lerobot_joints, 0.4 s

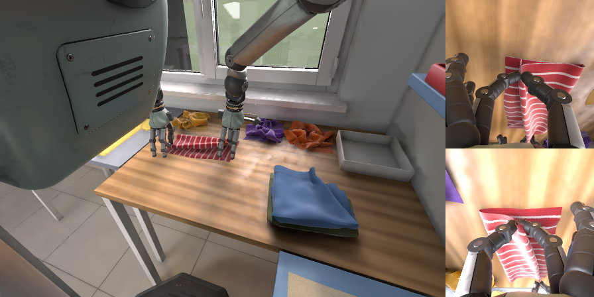R joints 86 15 -123 81 -50 3 -25, 542 -72 40, 1 9 -100, -100 -6 -1, 0, tips 0 -11 146, 23 77 145, 0 5 148, -23 89 140. L joints 87 34 -125 99 -48 -6 -25, 482 176 36, 1 -11 -99, 100 5 0, 0, tips 0 11 145, 23 -78 145, 0 -5 147, -23 -77 145. Torso joints 794. Base. Camera -86 -279 482, 76 30 -58, 33 -94 -5
{"right_j1.pos": 86.4, "right_j2.pos": 15.0, "right_j3.pos": -123.5, "right_j4.pos": 81.3, "right_j5.pos": -50.3, "right_j6.pos": 2.7, "right_j7.pos": -25.2, "right_grip.pos": 0, "right_thumb_x.pos": 0.0, "right_thumb_y.pos": -11.4, "right_thumb_z.pos": 145.7, "right_index_x.pos": 23.0, "right_index_y.pos": 77.3, "right_index_z.pos": 145.0, "right_middle_x.pos": 0.0, "right_middle_y.pos": 4.8, "right_middle_z.pos": 147.8, "right_ring_x.pos": -23.0, "right_ring_y.pos": 88.7, "right_ring_z.pos": 140.2, "left_j1.pos": 86.7, "left_j2.pos": 34.4, "left_j3.pos": -124.6, "left_j4.pos": 98.9, "left_j5.pos": -48.4, "left_j6.pos": -6.0, "left_j7.pos": -25.1, "left_grip.pos": 0, "left_thumb_x.pos": 0.0, "left_thumb_y.pos": 11.0, "left_thumb_z.pos": 145.4, "left_index_x.pos": 23.0, "left_index_y.pos": -77.9, "left_index_z.pos": 145.2, "left_middle_x.pos": 0.0, "left_middle_y.pos": -5.3, "left_middle_z.pos": 146.7, "left_ring_x.pos": -23.0, "left_ring_y.pos": -77.4, "left_ring_z.pos": 145.4, "t1.pos": 794.1, "forward.pos": 0.0, "left.pos": 0.0, "turn_left.pos": 0.0}

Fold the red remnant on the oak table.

{"right_j1.pos": 87.2, "right_j2.pos": 17.8, "right_j3.pos": -122.8, "right_j4.pos": 88.7, "right_j5.pos": -51.1, "right_j6.pos": -1.0, "right_j7.pos": -22.3, "right_grip.pos": 0, "right_thumb_x.pos": 0.0, "right_thumb_y.pos": 20.4, "right_thumb_z.pos": 125.4, "right_index_x.pos": 23.0, "right_index_y.pos": 77.7, "right_index_z.pos": 145.1, "right_middle_x.pos": 0.0, "right_middle_y.pos": -40.6, "right_middle_z.pos": 110.2, "right_ring_x.pos": -23.0, "right_ring_y.pos": 89.8, "right_ring_z.pos": 139.6, "left_j1.pos": 87.2, "left_j2.pos": 35.5, "left_j3.pos": -124.5, "left_j4.pos": 101.6, "left_j5.pos": -49.0, "left_j6.pos": -7.1, "left_j7.pos": -24.1, "left_grip.pos": 0, "left_thumb_x.pos": 0.0, "left_thumb_y.pos": -20.6, "left_thumb_z.pos": 125.7, "left_index_x.pos": 23.0, "left_index_y.pos": -78.2, "left_index_z.pos": 145.3, "left_middle_x.pos": 0.0, "left_middle_y.pos": 38.2, "left_middle_z.pos": 112.3, "left_ring_x.pos": -23.0, "left_ring_y.pos": -77.2, "left_ring_z.pos": 144.6, "t1.pos": 794.1, "forward.pos": -0.1, "left.pos": 0.0, "turn_left.pos": 0.0}
